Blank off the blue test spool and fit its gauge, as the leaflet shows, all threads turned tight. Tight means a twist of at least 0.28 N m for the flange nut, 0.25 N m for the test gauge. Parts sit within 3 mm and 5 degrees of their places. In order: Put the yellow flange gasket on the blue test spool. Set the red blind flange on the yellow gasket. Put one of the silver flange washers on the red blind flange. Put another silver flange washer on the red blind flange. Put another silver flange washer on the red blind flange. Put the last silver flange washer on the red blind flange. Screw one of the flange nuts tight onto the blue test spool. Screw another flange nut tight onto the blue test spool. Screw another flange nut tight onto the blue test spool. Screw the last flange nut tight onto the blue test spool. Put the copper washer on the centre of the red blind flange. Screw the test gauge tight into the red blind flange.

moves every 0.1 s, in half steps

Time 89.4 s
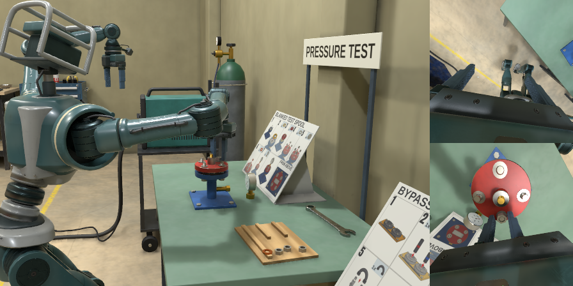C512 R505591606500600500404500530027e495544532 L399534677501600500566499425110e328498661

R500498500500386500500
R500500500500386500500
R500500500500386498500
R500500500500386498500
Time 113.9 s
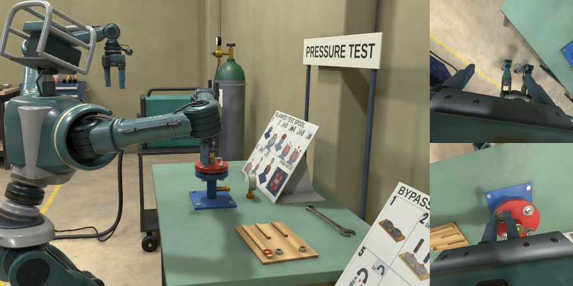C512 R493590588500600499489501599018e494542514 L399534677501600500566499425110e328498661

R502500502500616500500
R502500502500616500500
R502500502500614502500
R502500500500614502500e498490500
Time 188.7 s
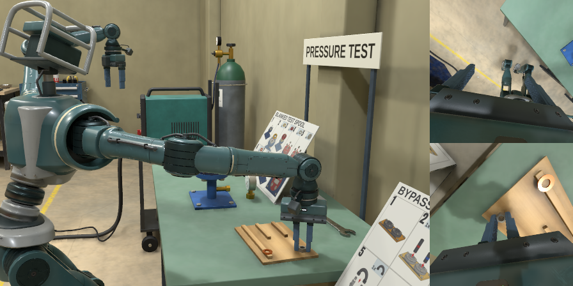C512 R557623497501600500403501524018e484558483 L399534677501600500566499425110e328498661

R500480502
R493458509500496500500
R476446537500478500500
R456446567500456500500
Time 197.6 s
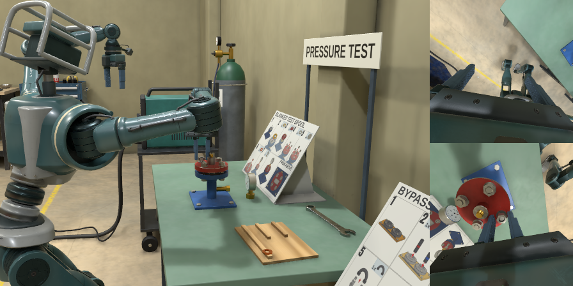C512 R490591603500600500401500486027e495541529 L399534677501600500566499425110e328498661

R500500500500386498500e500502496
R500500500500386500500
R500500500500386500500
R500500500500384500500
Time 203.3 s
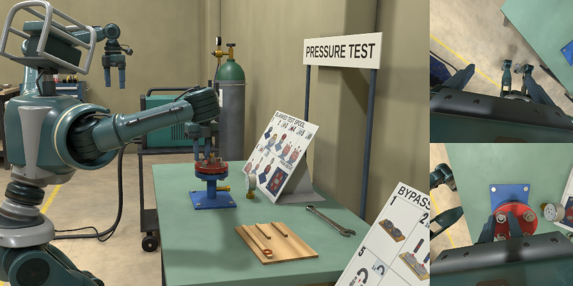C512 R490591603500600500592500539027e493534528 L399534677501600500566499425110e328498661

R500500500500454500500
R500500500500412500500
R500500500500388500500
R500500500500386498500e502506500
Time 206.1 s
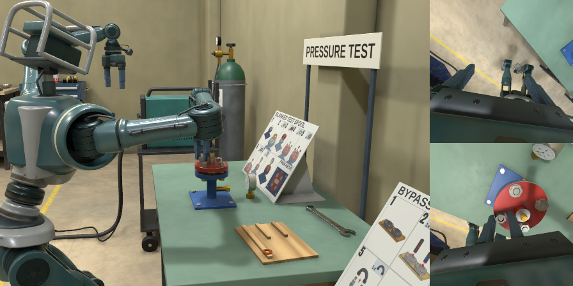C512 R490591603500600500578500437027e496545529 L399534677501600500566499425110e328498661

R500500500500492500500
hold
hold
R500500500500500500483
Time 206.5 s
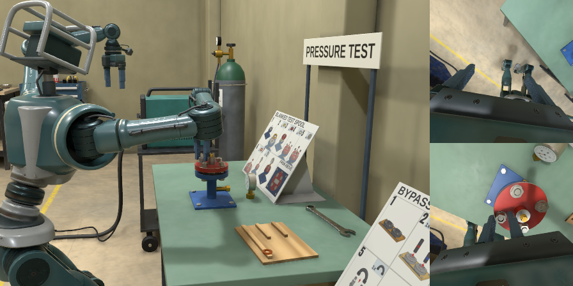C512 R490591603500600500579500439027e496546529 L399534677501600500566499425110e328498661

hold
hold
hold
R502500500500508500500
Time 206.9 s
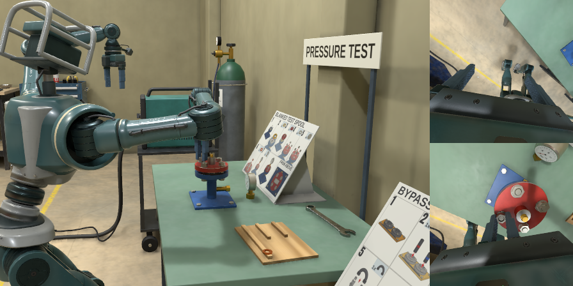C512 R490591603500600500579500439018e496546529 L399534677501600500566499425110e328498661

R502500500500544500500
R502500500500586500500
R502500498500608500500
R502500498500612502500e498488498
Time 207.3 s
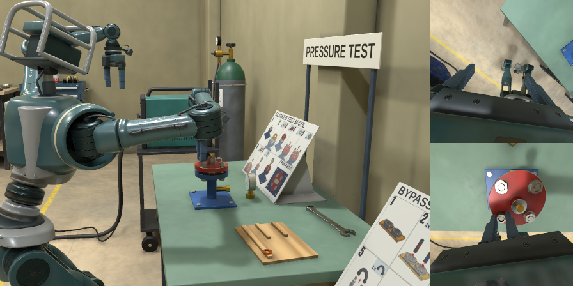C512 R490591603500600500531500405018e496545529 L399534678501600500566499425110e328498661

R502500498500612502500
R502500500500614502500
R502500500500612502500
R502500498500612502500
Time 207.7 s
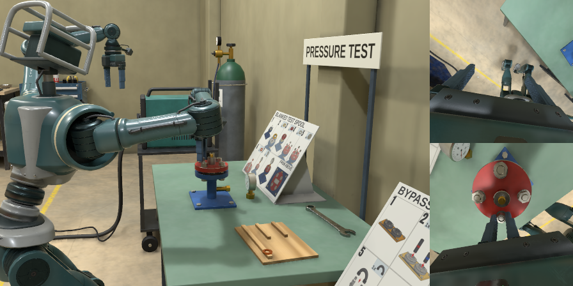C512 R490591603500600500453500412018e495543529 L399534677501600500566499425110e328498661

R502500498500614500500e498488498
R502500498500612500500
R502502498500612502500
R502502498500614502500
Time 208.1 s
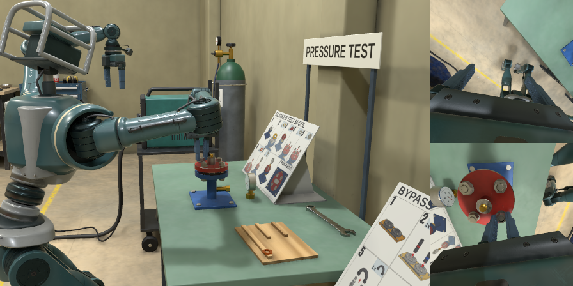C512 R490591603500600500404500473018e495542529 L399534677501600500566499425110e328498661

R502500498500614502500
R502500498500612502500e498488502
R502500498500612502500
R502500498500612502500
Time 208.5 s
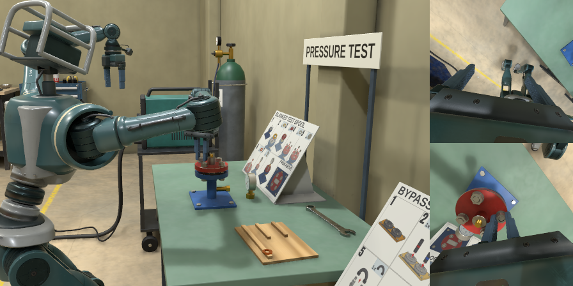C512 R490591603500600500414500551018e495540529 L399534677501600500566499425110e328498661

R502500498500612502500
R502500498500614502500e498490502
R502500498500612502500
R502500498500612502500
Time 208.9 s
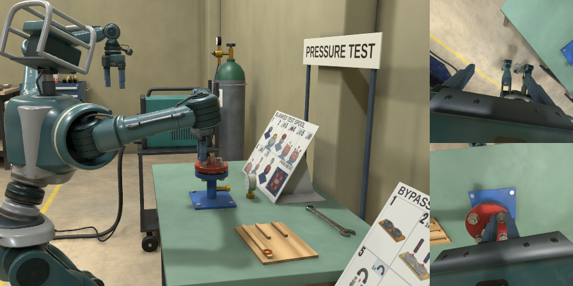C512 R490591603500600500477500597018e494538529 L399534678501600500566499425110e328498661

R502500498500612502500e496486500
R500500498500612502500
R502500498500614502500
R502500498500612502500
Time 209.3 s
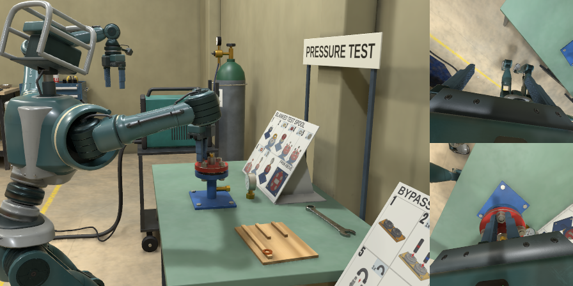C512 R490591603500600500554500584018e494536528 L399534678501600500566499425110e328498661

R502500498500612502500
R502502498500606502500
R502500498500568500500
R502500498500528500500
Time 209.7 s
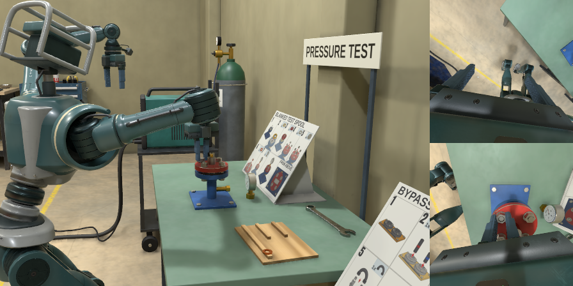C512 R490591603500600500592500539018e493535528 L399534678501600500566499425110e328498661

hold
hold
R502500498500500500510
R502500498500500500509
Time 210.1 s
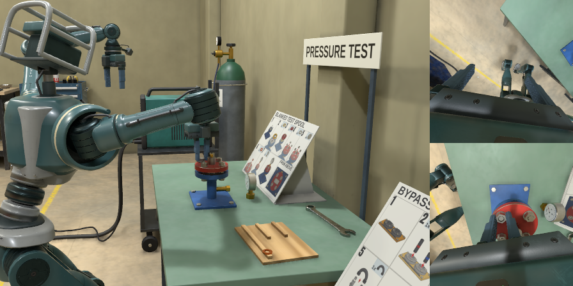C512 R490591603500600500592500538025e493535528 L399534677501600500566499425110e328498661

R500500500
hold
R498500502500492500500e498492502
R500500500500454500500
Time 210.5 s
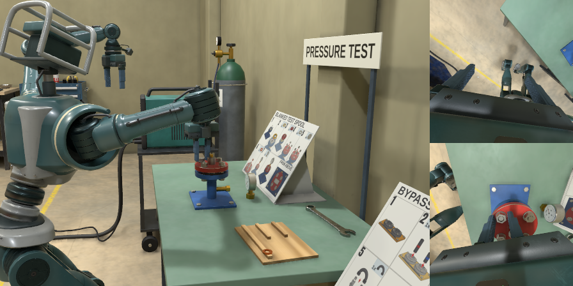C512 R490591603500600500590500543027e493534528 L399533677501600500566499425110e328498661

R500500500500412500500
R500502500500390500500
R500500500500386498500
R500500498500384498500
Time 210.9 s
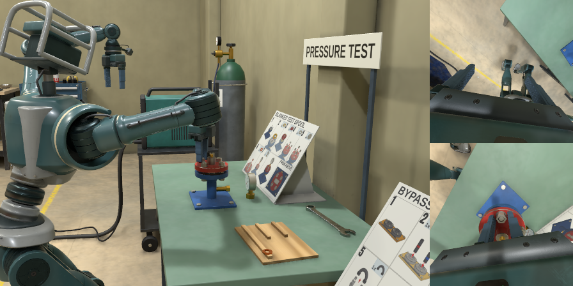C512 R490591603500600500533500594027e494536528 L399534677501600500566499425110e328498661

R500500500500384498500e502506500
R500500500500386498500
R500500500500386498500
R500500500500386500500
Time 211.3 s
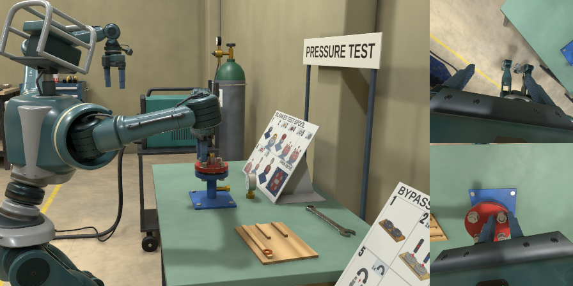C512 R490591603500600500452500588027e494538528 L399534677501600500566499425110e328498661

R500500500500386500500
R500500500500386498500e500504498
R500500500500384498500
R500500500500384500500
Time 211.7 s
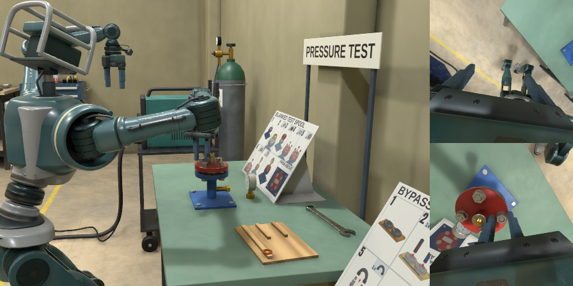C512 R490591603500600500403500523027e495540529 L399534677501600500566499425110e328498661

R502500500500384500500
R502500500500386498500
R500500500500386498500e502506502
R498500500500386500500
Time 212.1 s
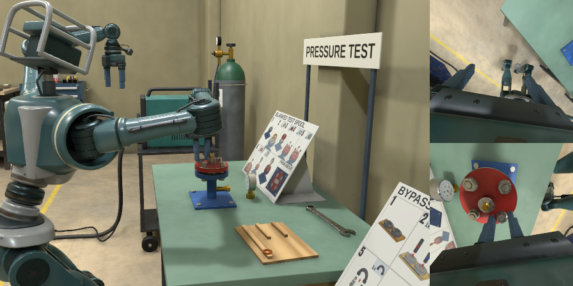C512 R490591603500600500417500444027e495542529 L399533677501600500566499425110e328498661

R500500500500384500500
R500502500500384498500
R500500500500386498500e500502498
R500500500500384500500
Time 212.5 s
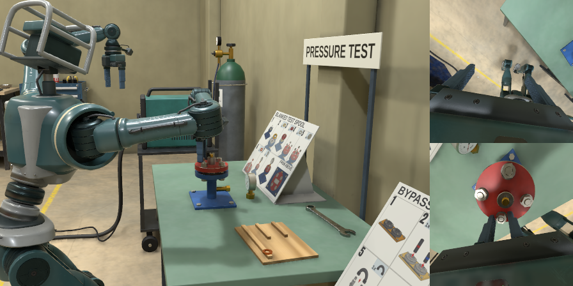C512 R490591603501600500486500401027e495544529 L399534677501600500566499425110e328498661

R500500500500386500500
R500500500500386500500
R500500500500388498500
R500500500500410498500
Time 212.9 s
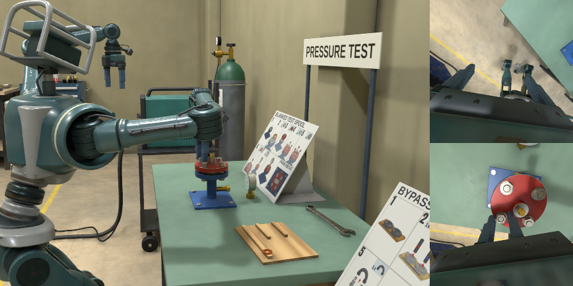C512 R490591603500600500562500421027e496546529 L399534677501600500566499425110e328498661

R500500500500440500500e500500502
R500500500500464500500
R500500500500480500500
R500500500500490500500
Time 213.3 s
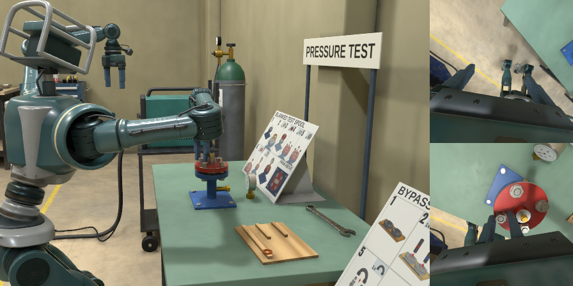C512 R490591603500600500579500439027e496546529 L399534677501600500566499425110e328498661

hold
hold
R500500500500500500483
hold
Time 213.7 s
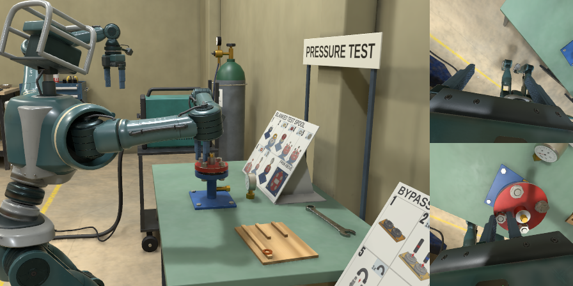C512 R490591603500600500580501439019e496546529 L399534677501600500566499425110e328498661

hold
hold
R502500500500508500500
R502500498500546500500
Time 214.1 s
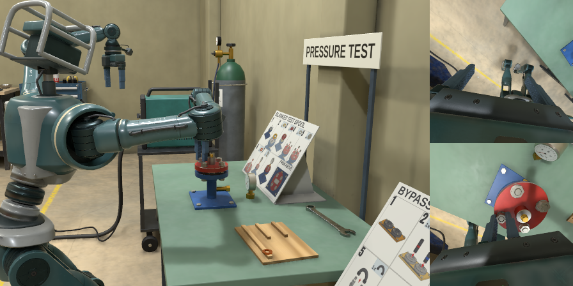C512 R490591603500600500576501435018e496546529 L399534677501600500566499425110e328498661

R502500498500586500500
R502500498500608500500e498488498
R502500498500614502500
R502500498500614502500
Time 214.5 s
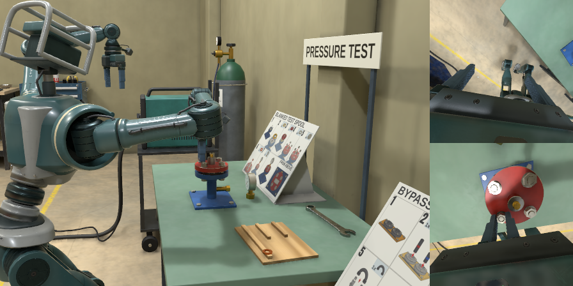C512 R490591603500600500511500401018e495544529 L399534678501600500566499425110e328498661

R502500498500612502500
R502500498500612502500
R502500498500612502500e498488498
R502500498500614502500
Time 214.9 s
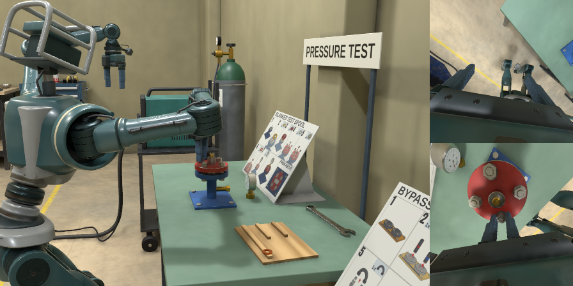C512 R490591603500600500436500423018e495543529 L399533677501600500566499425110e328498661

R502500498500614502500
R502500498500612502500
R502500498500614502500
R502500498498614502500
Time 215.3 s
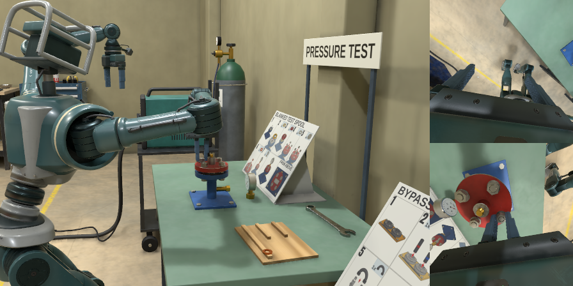C512 R490591603500600500400500493018e495542528 L399534677501600500566499425110e328498661

R502500498498614502500e498488502
R502500498500612502500
R502500498500610502500
R502500498500612502500
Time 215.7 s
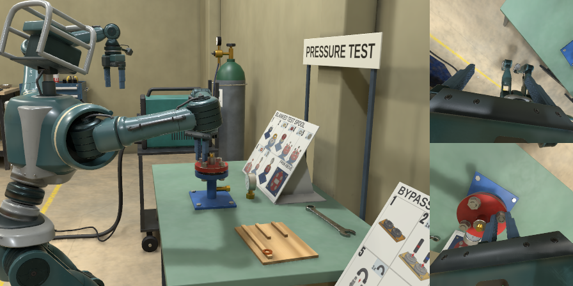C512 R490592603500600500426500567018e495540528 L399534677501600500566499425110e328498661

R502500498500614502500e496484498
R502500498500612502500
R502500498500612502500
R502500498500612502500
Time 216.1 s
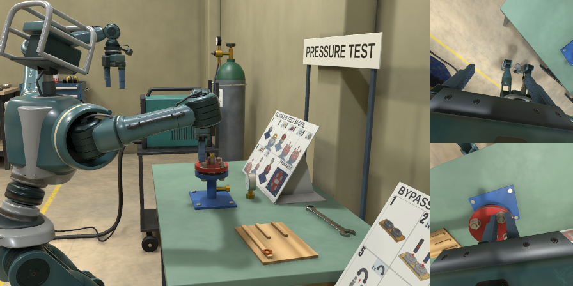C512 R490592603500600500497500600018e494537528 L399534678501600500566499425110e328498661

R502500498500610502500
R502500498500612502500
R502500498500614502500
R502500498500614502500e496484500
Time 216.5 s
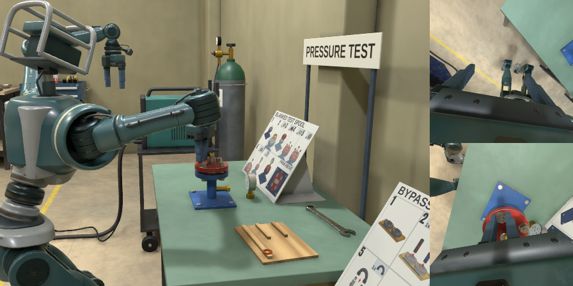C512 R490592603500600500569500572018e494536528 L399534677501600500566499425110e328498661

R502500498500606502500
R502500498500568502500
R502500498500526500500
R502500498500506500500
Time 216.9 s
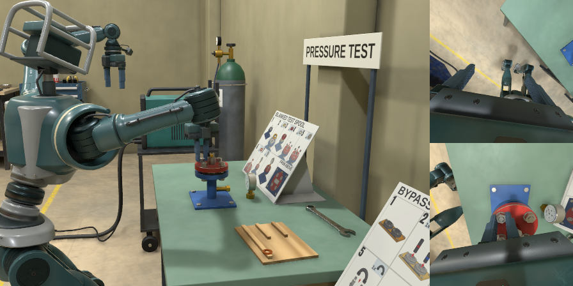C512 R490592603500600500592500540018e493534528 L399534677501600500566499425110e328498661

hold
R502500498500502500510
R502500498500502500509
hold
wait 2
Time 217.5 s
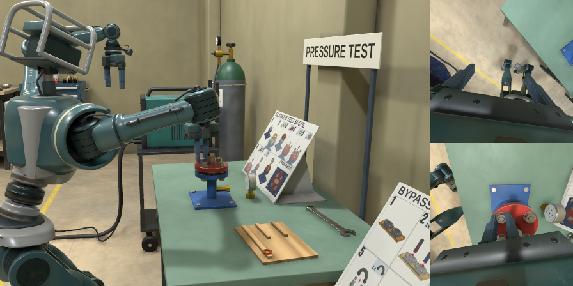C512 R490592603500600500592500539021e493534528 L399534677501600500566499425110e328498661

hold
R500500500500492500500
R498500500500454500500
R498500500500412500500
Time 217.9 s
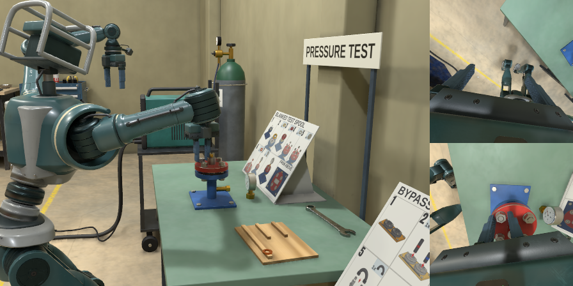C512 R490592603500600500586500551027e493535528 L399534677501600500566499425110e328498661

R500500500500390500500
R502502500500386498500
R500500500500384498500e502506502
R500500500500384498500
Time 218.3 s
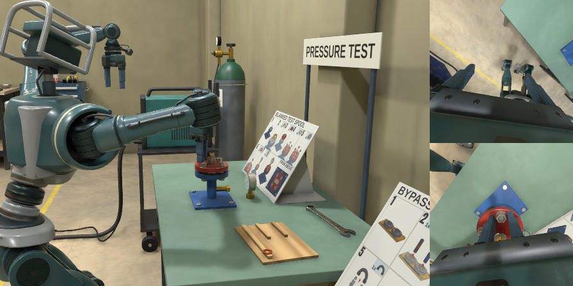C512 R490592603500600500523500597027e494537528 L399534677501600500566499425110e328498661

R500500500500384498500
R500502500500386500500
R500500500500384500500
R500500500500386498500e500502500
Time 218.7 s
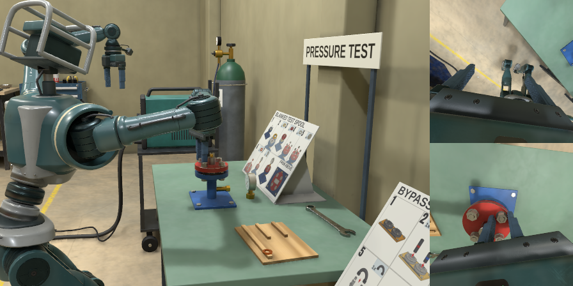C512 R490592603500600500443500582027e495540529 L399534677501600500566499425110e328498661

R500500500500384498500
R500498500500384498500
R500500500500386500500
R500500500500384500500
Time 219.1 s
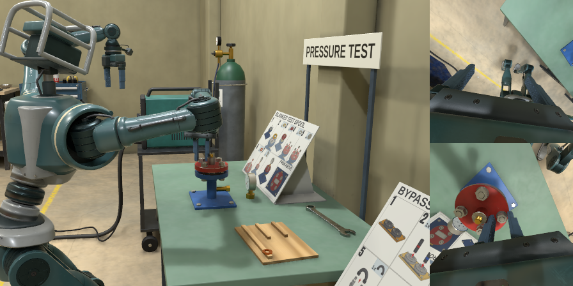C512 R490592603500600500401500512027e495541529 L399534677501600500566499425110e328498661

R500500500500386500500
R500500500500388498500e500502498
R500500500500386498500
R500500500500384500500
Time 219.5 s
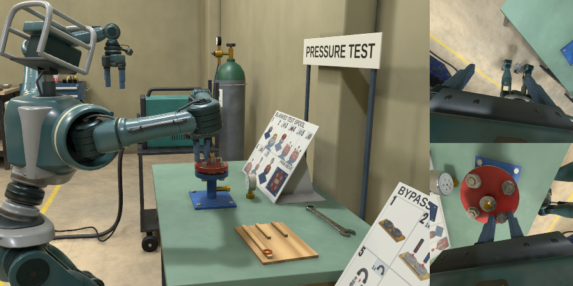C512 R490592603501600500424501435027e495542529 L399534677501600500566499425110e328498661

R500500500500386500500
R500500500500384500500
R500500500500384498500
R500502500500386498500e500500498
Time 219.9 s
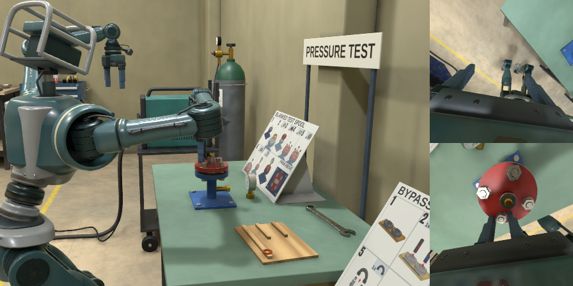C512 R490592603500600500497500400027e496545529 L399534677501600500566499425110e328498661

R500500500500386500500
R500498500500390500500
R500500500500410500500
R500500502500438498500
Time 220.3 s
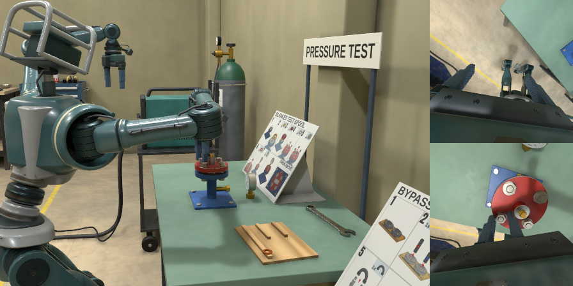C512 R490592603500600500567500426027e496546529 L399534677501600500566499425110e328498661

R500500500500464500500
R500502500500480500500
R500500500500492500500
hold
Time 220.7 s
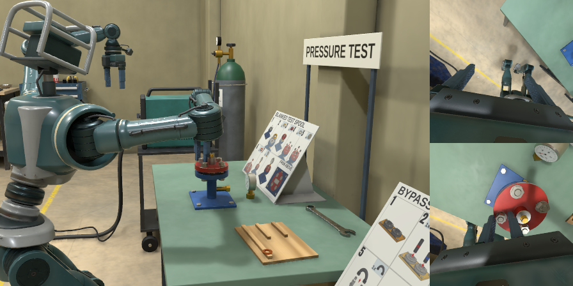C512 R490592603500600500579500439027e496546529 L399534677501600500566499425110e328498661

hold
R500500500500500500483
hold
hold
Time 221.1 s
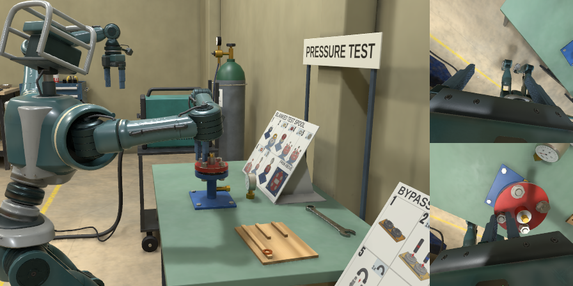C512 R490592603500600500580500440019e496546529 L399534677501600500566499425110e328498661

hold
R502500500500508500500
R502500500500546500500
R502500500500588500500
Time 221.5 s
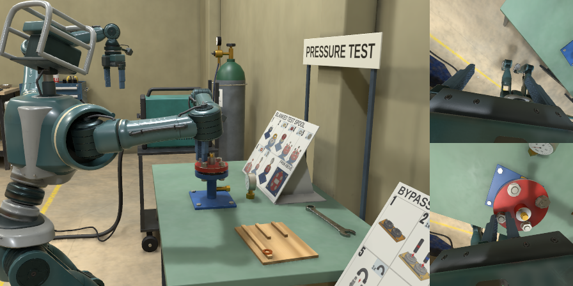C512 R490592603500600500565500424018e496546529 L399534677501600500566499425110e328498661

R502500500500610500500e498488496
R502500500500612502500
R502500500500614502500
R502500500500616502500
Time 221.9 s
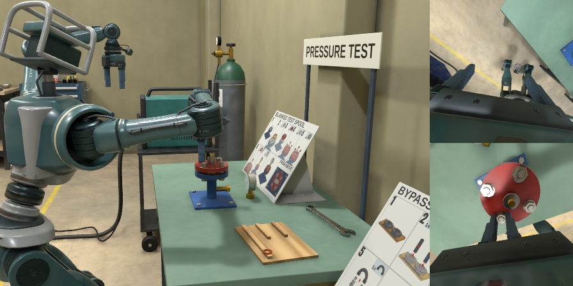C512 R490592603500600500488500401018e495544529 L399534677501600500566499425110e328498661

R502502498500614502500
R502502498500614502500
R502502498500614502500e498488498
R502502500500614502500
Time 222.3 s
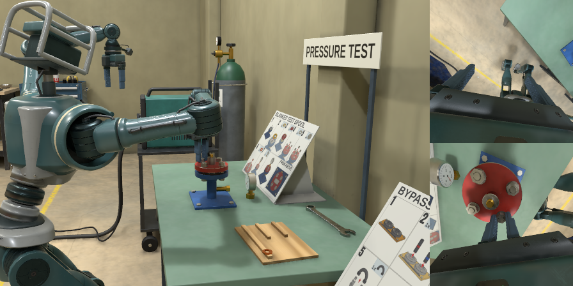C512 R490592603500600500420500440018e495543529 L399533677501600500566499425110e328498661

R502502500500616500500
R502502498500616502500
R502502498500614502500
R502502498500614502500
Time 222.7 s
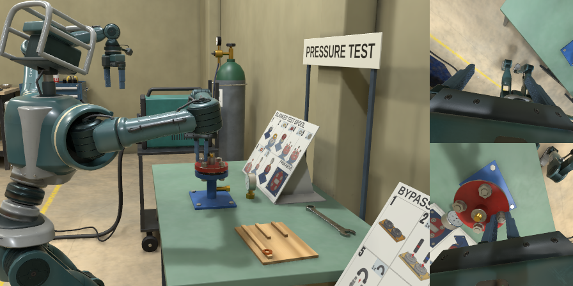C512 R490592603500600500402500518018e495542529 L399534677501600500566499425110e328498661

R502502498500616502500e498488500
R502502498500616502500
R502500498500614502500
R502500498500612502500
